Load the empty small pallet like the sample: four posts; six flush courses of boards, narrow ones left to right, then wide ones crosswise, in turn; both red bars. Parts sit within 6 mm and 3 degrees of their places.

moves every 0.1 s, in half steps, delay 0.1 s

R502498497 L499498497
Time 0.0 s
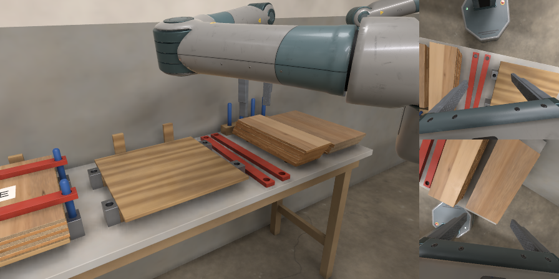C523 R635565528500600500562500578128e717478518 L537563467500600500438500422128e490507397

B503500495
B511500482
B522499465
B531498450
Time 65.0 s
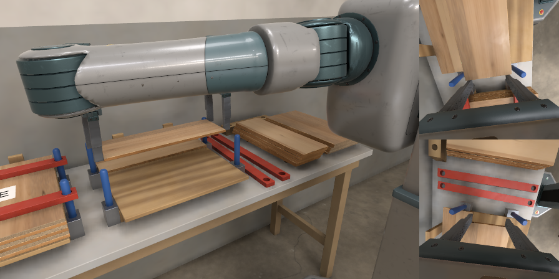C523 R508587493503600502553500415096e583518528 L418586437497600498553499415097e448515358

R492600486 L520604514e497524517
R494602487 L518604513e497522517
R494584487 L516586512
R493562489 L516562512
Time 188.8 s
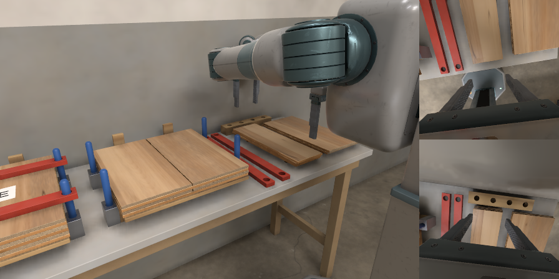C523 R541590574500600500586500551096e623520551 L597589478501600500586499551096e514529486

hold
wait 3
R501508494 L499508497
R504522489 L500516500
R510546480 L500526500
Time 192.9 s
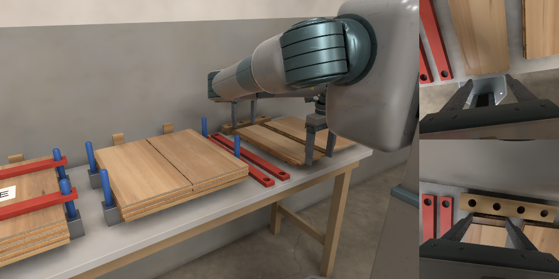C523 R540616575500600500586500552096e619534547 L597616481500600500585500552096e512547481

R504508489 L493508508
R509502485 L492502509
R512498479 L488500516
R515498474 L485498521
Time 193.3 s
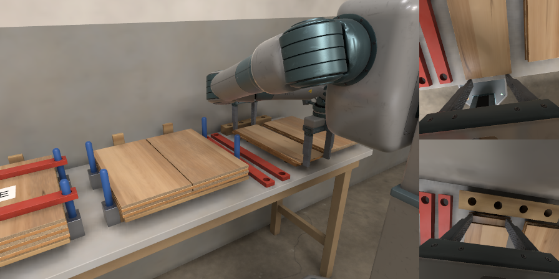C523 R541617573500600501585500552096e621535547 L596617482501600499585500552096e511547480

R513498475 L486498520
L485498521
hold
hold
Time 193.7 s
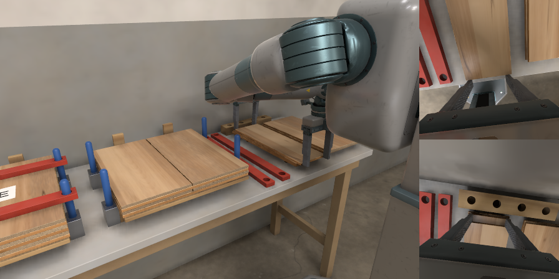C523 R541617573498600503586500552096e623534548 L596617482502600496586500552096e510547480

R508488475 L485482521
R508468475 L485462521e496462511
R508434475 L485428521
R510406476 L485398521
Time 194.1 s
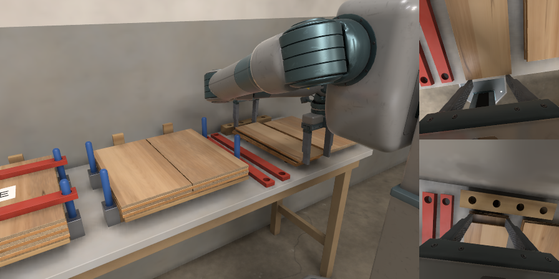C523 R541612573498600504586500552096e624532549 L596612482503600496586500552096e510544481

R508382475 L483376520
R508372475 L477366519
R503376479491504495500 L456370511509504505500
R499390483491510495500 L428384504509510505500
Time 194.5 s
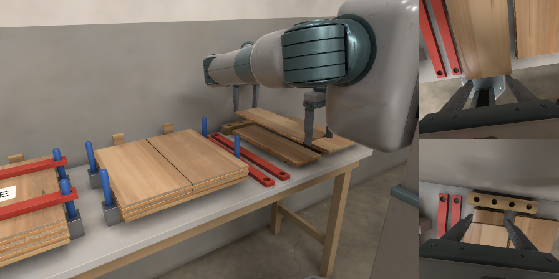C523 R541590574498600504586499551096e625520551 L594591482502600496586500551096e509530484

R492422486490518497500 L395416496510518503500
R488456486490524497500 L371450491510524503500
R484484484490528497500 L357476487510528503500
R482496480490528497500 L351490488510528503500
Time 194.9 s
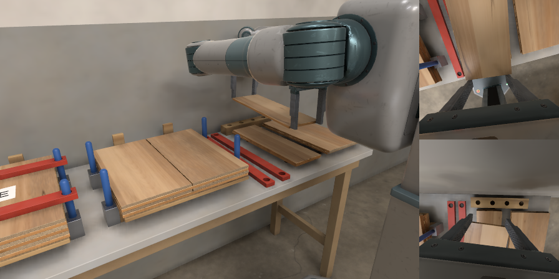C523 R538580576498600505593500536096e621514550 L576581477502600495593500536097e492523476

R482500475490528497500 L352494491511528504500
R482500471490528497500 L352494494511528504500
R481500465489528498500 L354494495511528504500e379486370
R479500462489528498500 L357494498511528502500e388486359
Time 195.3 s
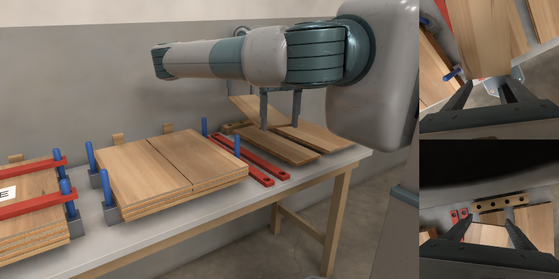C523 R535580577500600505599500516096e617514549 L552581472501600495599500516097e470522456

R476502458491526499500 L357494501511526502500e397484353
R474502454491526499500 L358494504511526502500
R473502451490526501500 L358494504511526502500
R471498448490528501500 L359492507511526502500
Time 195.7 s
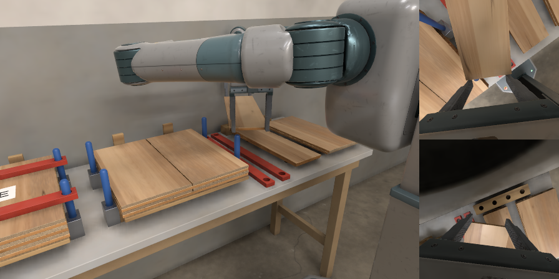C523 R531580575501600504600500496096e613514547 L527581469501600495600499496097e453520431

R469498442490526501500 L360494508511526502500
R467500438492526502500 L361494510511526502500
R463500436492526502500 L363494511512526500500
R461500433492526502500 L363494511512526500500e480486386
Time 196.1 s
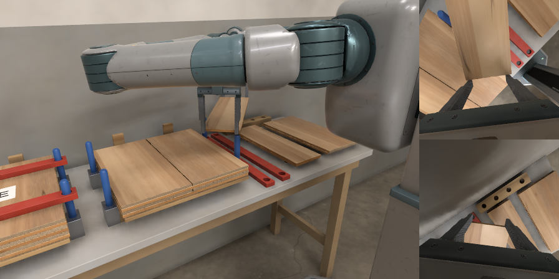C523 R527580570501600504597500477096e609514545 L503581466500600495597499477097e446519407

R459498429492526502500 L365494513510526499500
R456498425491528504500 L365492515509528501500
R454498421491528504500 L367492516509528501500
R450498419492528505500 L367492516509528501500
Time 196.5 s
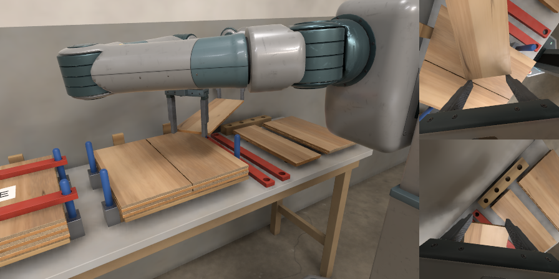C523 R522581562502600504591499459096e604515543 L478581466500600496591498459097e444517391

R446496414492526505500 L370494516510528499500
R442496410492526505500 L370494516510528499500
R440496406492526505500 L372494515510528499500
R436496404492528505500 L374494516508528498500
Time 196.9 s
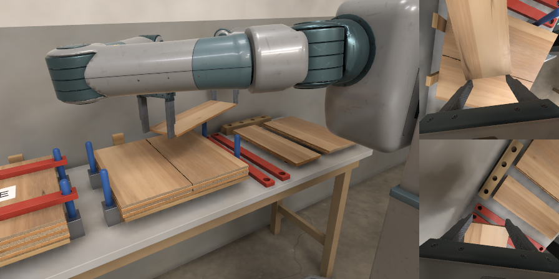C523 R514581552503600503582500442096e597515539 L453581465500600497582498442097e444517383

R433496402493528508500 L376494517508528498500e500496500
R429496400493528508500 L376494517507528500500e499494513
R425496395493528508500 L376494517507528500500e499496521
R422496393493528508500 L379494516505530499500e499500537
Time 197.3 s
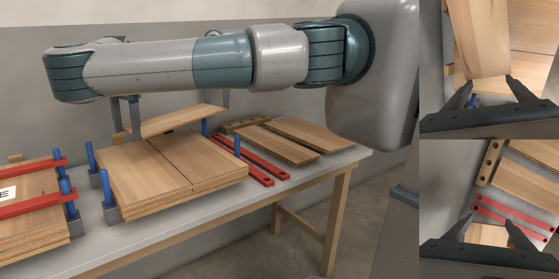C523 R505581539503600503569500428096e588515533 L428581465499600497569498428097e444516383

R420494392493528508500 L384494515507528497500e500500539
R422494396493528508500 L396496515507528497500
R432494411496522507500 L422496514507524497500
R446492431496518507500 L450494514505518499500
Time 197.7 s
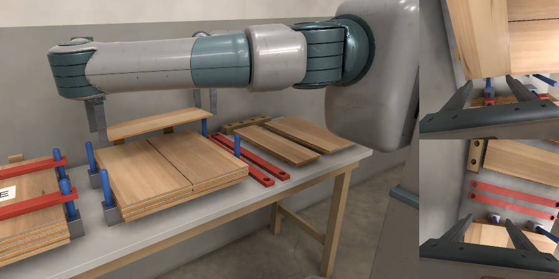C523 R494582525504600502556500417096e577515523 L406582465499600498556499417097e444515389

R463492452 L484494516504512498500
R475492469495506509500 L506494517
L518494517
hold
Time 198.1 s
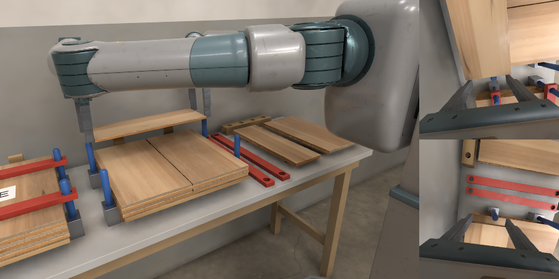C523 R491582521504600502553500415096e574515520 L401581465498600498553499415097e444515391

hold
hold
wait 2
R486504480 L523504516
R488516481 L523518516
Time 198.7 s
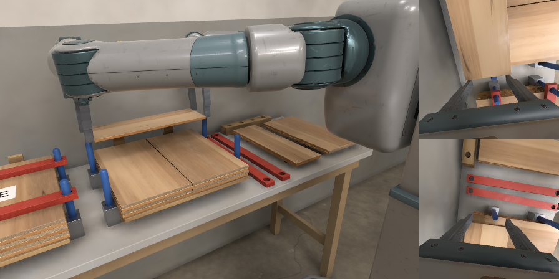C523 R491582521504600502553500415096e574515520 L401582465498600498553499415097e444515391

R490538482 L521540515
R491554483 L520556514
R491566483 L516568512
R493568484496502507500 L514570511
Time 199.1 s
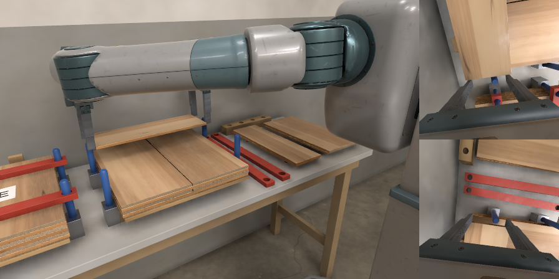C523 R491591521503600502552500415096e575521520 L401591465498600498553499415097e444519391

R495556485 L514556511505504496500
R494540487 L514540511
R491522492497502505500 L513522513
R489512496 L511514516
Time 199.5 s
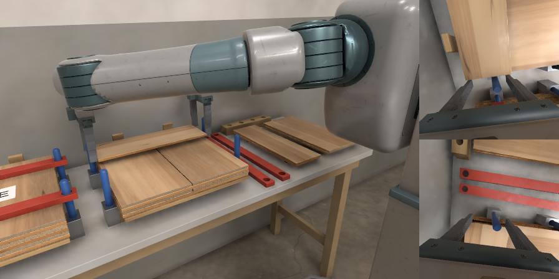C523 R491600520502600501552500415096e575526519 L401600465499600499552500415097e444523392

R488506497 L510508518
R490504494 L511506516
hold
hold
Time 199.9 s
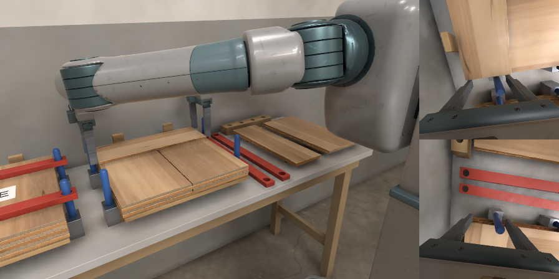C523 R491602522502600501552500414096e575527519 L400602466499600499552500414096e444523394

hold
R505494496 L503494502
R512488503 L495490497
R516464505 L491466495
R515436506 L493436491
